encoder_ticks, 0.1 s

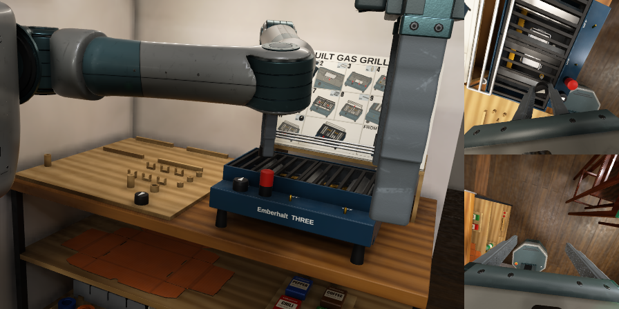R joints 117 19 -98 73 -66 98 -126, 668 -95 361, 0 0 -100, 0 -100 0, 128. L joints 91 -3 80 111 86 98 -87, 429 583 184, 0 2 -100, 37 -93 -1, 34. Torso joints 661. Base. Camera 644 -469 468, -26 92 -27, 95 29 8
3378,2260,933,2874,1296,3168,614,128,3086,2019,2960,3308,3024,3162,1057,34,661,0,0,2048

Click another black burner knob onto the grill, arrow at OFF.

3378,2260,933,2874,1296,3167,614,128,3086,1953,2962,3307,3022,3169,997,0,661,0,0,2048
